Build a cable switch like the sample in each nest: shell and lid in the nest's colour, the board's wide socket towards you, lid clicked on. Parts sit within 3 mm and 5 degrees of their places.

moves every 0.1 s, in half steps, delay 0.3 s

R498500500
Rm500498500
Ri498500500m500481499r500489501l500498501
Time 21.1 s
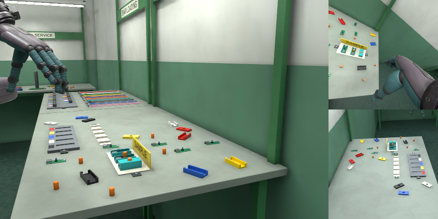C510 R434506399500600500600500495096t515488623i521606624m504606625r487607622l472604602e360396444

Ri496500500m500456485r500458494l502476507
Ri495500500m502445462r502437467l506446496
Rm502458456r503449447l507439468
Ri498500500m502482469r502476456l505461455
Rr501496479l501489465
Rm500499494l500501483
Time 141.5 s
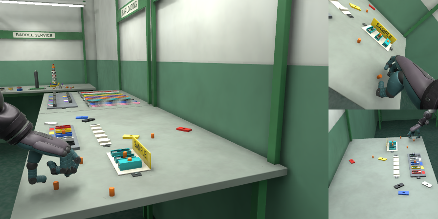C510 R440561399504600503589495546023t516520607i517573608m506544574r490540566l479539560e367442355

hold
R498506502t501506500i501495500
R498514504
R498518504i500495500
R498516502i500495500
R498514500i500495500
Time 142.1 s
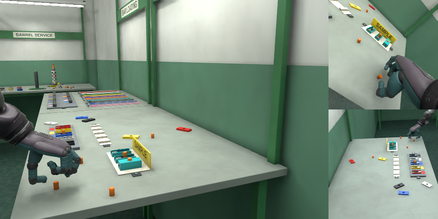C510 R440561399504600502589495546023t516520607i517573608m506544574r490540566l479539560e367442355

R498512500t500501500i501495500
R498508502t500503500i501495500
R498506502t500504500i500495500
Ri500495500
Rt500504499i500495500
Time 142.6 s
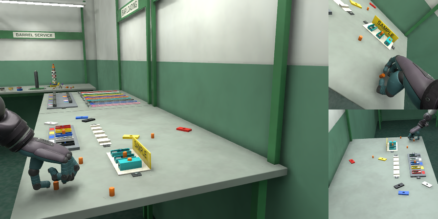C510 R440565399504600503589495546012t517527607i518564608m506544574r490540566l479539560e370444356

R498500500i501495500
Rt500503500i501495500
Rt500499500i500499499
R498496502t501505497i501494496m500500499r500500499l500500499
R496478502t502512493i502489492m500500497r500500497l501500497
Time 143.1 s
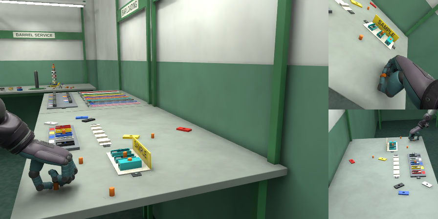C510 R441566399504600502589495546003t517532606i518557608m506544574r490540566l479539560e371445356

R496456508498502500500t502517491i503486490
R487436536t501515492m500500497r500500497
R480432574500504500500t501516491i501483489m500500497r500500497l501500497
R470450613i503483490m500500497e565400621
R461472635500504500500m500500497r500500497e589416646
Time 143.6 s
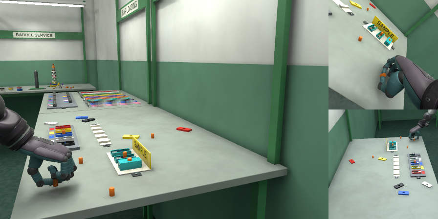C510 R440563399504600502589496545001t518534606i521556608m506544572r490540563l479539557e370442356

R457490647500504500500i503483489m500500497r500500497l500500498e597438656
R457496647500506500500e591458656
R455498647500506500500m500500497r500501498l500501498e579474652
R455498647498506500500e567486649
R455498647498504500500e553494649
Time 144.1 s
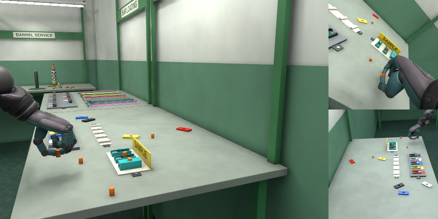C510 R434554423504600502590496543001t517534606i519556609m506544567r491540559l479539554e384423382

R457500647498504500500m500501498r499501499l500501499
R457502639500504500500
R461508625500504500500
R470518587r500501499l500501499
R483528550500502500500
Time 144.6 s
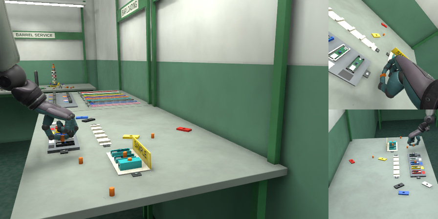C510 R425554456504600501592496540001t517534606i519556609m506544564r490541557l479540552e398419416

R492524518
hold
R498502500
hold
hold
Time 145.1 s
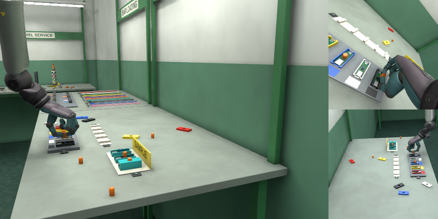C510 R420557474504600501593496538001t517534606i519556609m506545563r490542556l478542551e403424435

hold
hold
R498500496
hold
hold
R498498498
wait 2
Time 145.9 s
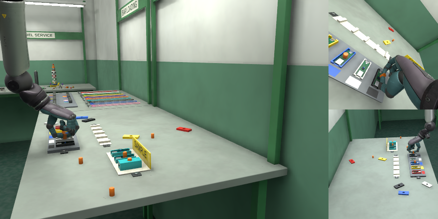C510 R419558474504600501593496538001t517534606i519556609m506545563r490542556l478542551e404425435

R498504498502500494500
R498510498502500490500
R496512498
R496510500500500494500
R496508500
R498506498
R500508498
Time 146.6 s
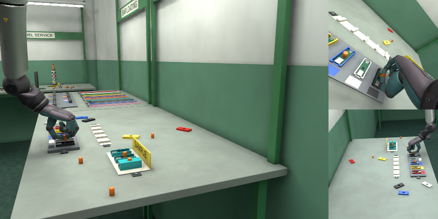C510 R420560474508600502592492537001t517534606i519556609m506545563r490542556l478542551e407428435

R500506498
R498504498
hold
R498504498
hold
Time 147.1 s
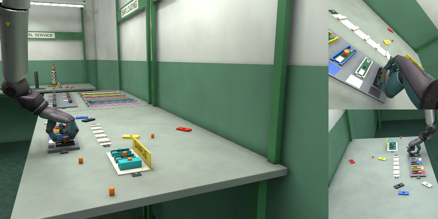C510 R419561474509600502592491537001t517534606i519556609m506545563r490542556l478542551e408430436

hold
R498502498t501508496i502491495
R498498498t500500501i500499500
R498496500t500498500i500502500
R498492498t500495501i499504500
R498484494500500504500t500494499i499508499m500499503r500499502l500499501
R496476488500500508500m500499506r500497503l501497503
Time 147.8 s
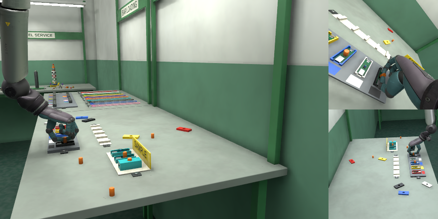C510 R419561474509600502592491537001t518534606i519556609m506545563r490542556l478542551e408430436

R486478486t500501499i499503499r500499506l501498505
R474486485t500503500m500500506l500499503
R476502490m500500506r500500503l500500502
R486514494r500500502l500500502
R494520496r500500502
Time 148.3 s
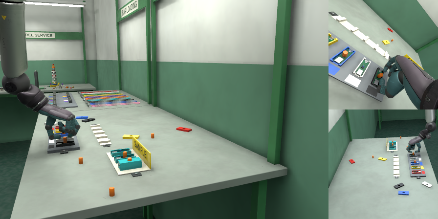C510 R419558473506600502593494537011t517528606i518564608m506544568r490540559l479539554e405425434

R496520496500500502500r500500502
R494522496r500500502l500500502
R494524496i499501503r500500502e520528494
R494526496i499501505
R492526496i499502506l501500501
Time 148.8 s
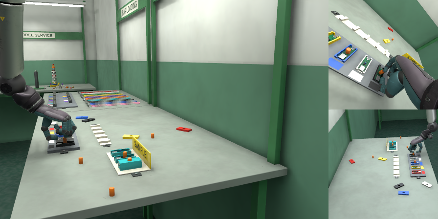C510 R416559471506600502593494537007t517531606i518562605m506544574r490540564l478539557e406427434

R492524496i499502507
R490520496i498503508
R488506496i498504509
R488490496i498505510
R490482496i498505509
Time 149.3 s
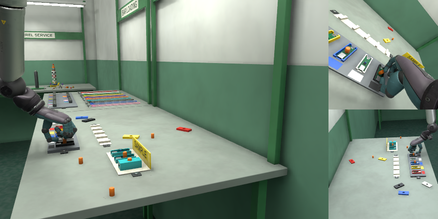C510 R417561471507600503593493537006t517531606i519561603m506544574r490540566l479539559e408429433

R494482498
R496488498i499504503
R498492500
Ri501498496
Ri501496495
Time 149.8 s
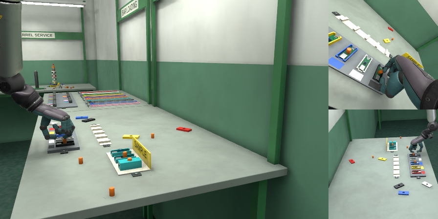C510 R415558471505600502593495537008t517531606i517565613m506544574r490540566l479539559e405425432

hold
Ri500499498
R500504498
R502510498
R502518498
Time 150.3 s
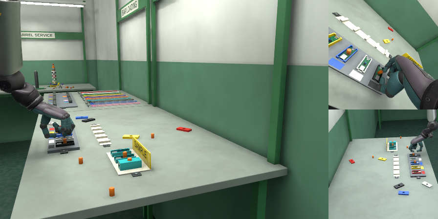C510 R415557471505600502593495537008t517531606i518563609m506544574r490540566l479539559e404424433

R500520498
R496520498
R494518498
R494522498
R494524498
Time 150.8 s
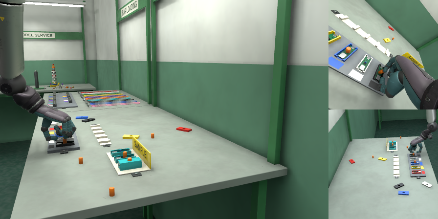C510 R416560471505600502593495537007t517531606i518562606m506544574r490540566l479539559e406427433

Ri499502505
Ri499502507
R490504496i498503508
R488488496i498504509
R488480498i498504508
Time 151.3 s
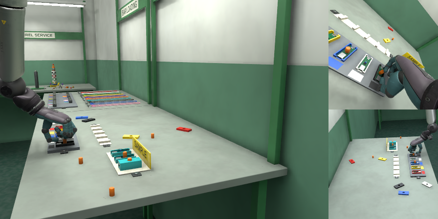C510 R417561471507600503593493537006t517531606i519561603m506544574r490540566l479539559e408429433

R492480498i499504506
R496486498
R498490498i500500498
Ri501498496
Ri501498496
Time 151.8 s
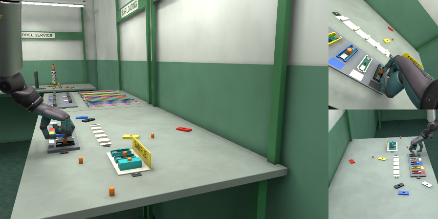C510 R415558471505600502593495537008t517531606i517565612m506544574r490540566l479539559e405425433

hold
R500498496t500495500i500504499
R508492486
R523486470500498500500i499504499
R547486443502496500500
R570492415502492500500
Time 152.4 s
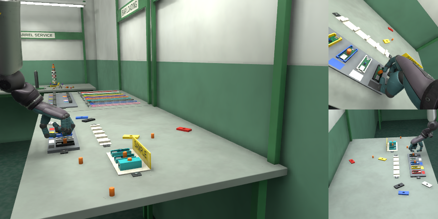C510 R415557471505600502593495537009t517530606i518564608m506544574r490540566l479539559e404424433

R586498392500492500500
R592500382500492500500
R590504384500492500500
R582510394500492500500
R558524425
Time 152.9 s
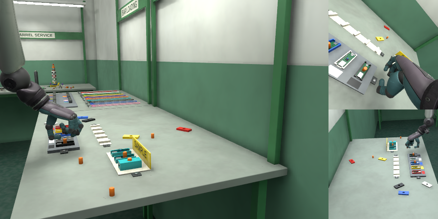C510 R427555458504600502591495541015t518526606i517568607m506544574r490540566l479539559e400421418

R531534459498496500500e513542446
R510528486e517532474
R502514496e510516490
Re504504500
hold
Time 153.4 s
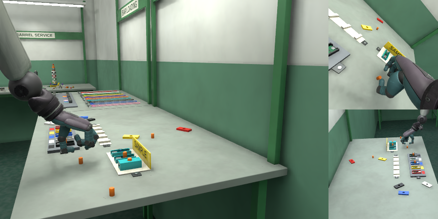C510 R443559438504600502589496545015t517526606i517568607m506544574r490540566l479539559e398427396

hold
hold
R498512500t500505500i500496500
R498522500
R498528500i500496500
R498522500i501495500
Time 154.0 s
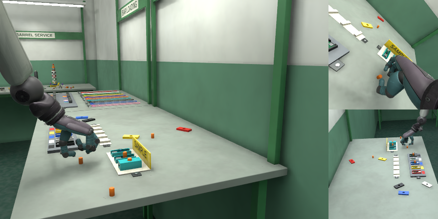C510 R443561438504600502589496546015t517526606i517568607m506544574r490540566l479539559e400429395

R498514500t500501500
R498508500t500501500i501495500
Rt500502500i500495500
Rt500503500
Rt500504500i500495500
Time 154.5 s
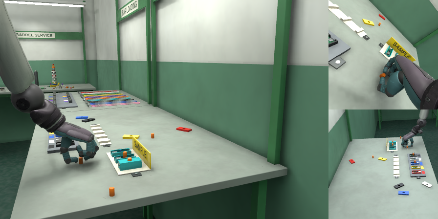C510 R443566438504600502589496546006t518531606i518562607m506544574r490540566l479539559e403433395

R498494500t500499500i500499500
R496474502t501505497i501494497m500500499r500500499l500500499
R492450510502502500500t501512493i502489492m500500497r500500497l500500497
R473434541t502516491i503486490
R452432579500506500500m500500497r500500497
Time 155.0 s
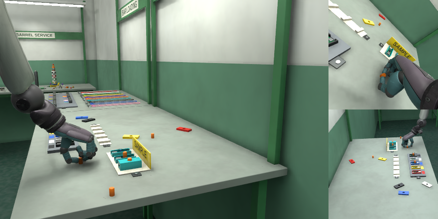C510 R443566438504600502589496546002t517533607i518557608m506544574r490540566l479539559e403433395

R432454617500506500500t502516491i504484490m500500497r500500497l501501498
R419476636500508500500i503484490m500500497l501501498
R413494642500506500500m500500497r500500497l501501498
R411498642498506500500m500500497r500500497l500500498
R413500636498506500500
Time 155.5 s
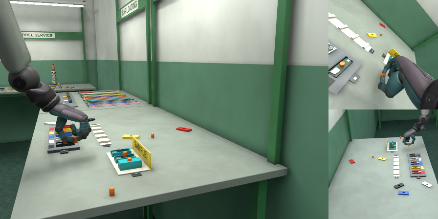C510 R435554453504600502590495543001t518535606i519556608m507544569r490540561l479540555e398421408

R419506626500506500500m500500497r500501497l500500498
R440520591500506500500
R465530553e519538558
R484524522m500501498r499501499l500501499
R494512506
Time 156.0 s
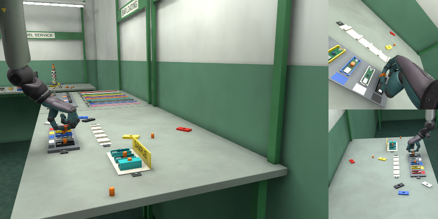C510 R418554481504600502592496539000t518535606i519556608m507544565r491540558l479540553e398419442

hold
Rr500502499
hold
R500500498
R498506498500498496500
R498512498498496492500
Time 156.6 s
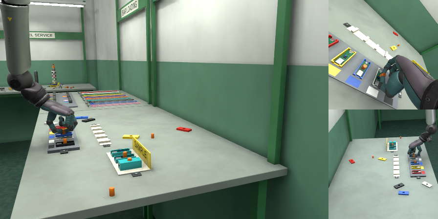C510 R414558488504600501593496537001t518535606i519556608m507545562r490543556l478541551e401425449

R498514498
R498510498
R498508498
R498506498
R498506500
R498506498
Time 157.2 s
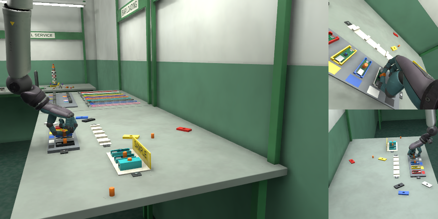C510 R414561488507600501592493539001t518535606i519556608m507545562r490543556l478541551e403428451

R498506498
hold
hold
R498502498t501512494i502487492
R500498500t500504498i500495498
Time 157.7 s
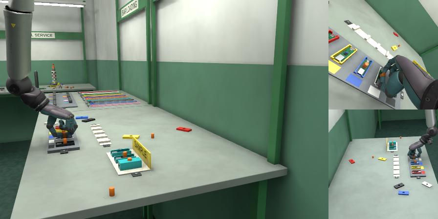C510 R414562488508600501592493539001t518535606i519556608m507545562r490543556l478541551e404429452

R498496500t500499500i500501500
R498492498t500497500i499503500
R498482494502500502500t500495501i500505500
R496476490504498504500
R486478488t500499500i499504500m500499503r500499502l500499502
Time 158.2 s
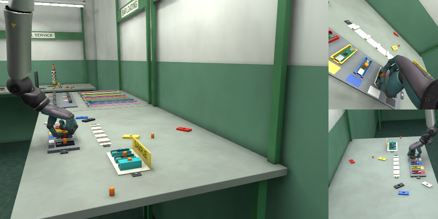C510 R414562488507600501592493539001t518534606i519557608m507545562r490543556l478541551e403429452

R474488485m500499507r500496503l501497503
R476502490500500502500m500498507r500499505l500498505
R484514492m500499507r500499503
R494518496m500500505r500501505
R496520496l501500502
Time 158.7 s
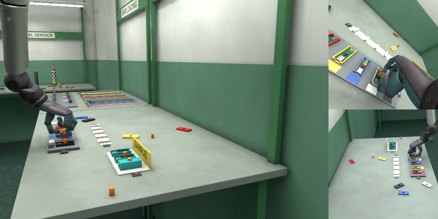C510 R412558486506600502592494540008t518530606i518563608m507544566r490542558l478540553e401425449

R496522496
R494524496r500500502l501500502
R494526496i499501504
R494526496i499502506r500499501
Ri499502507l500500501
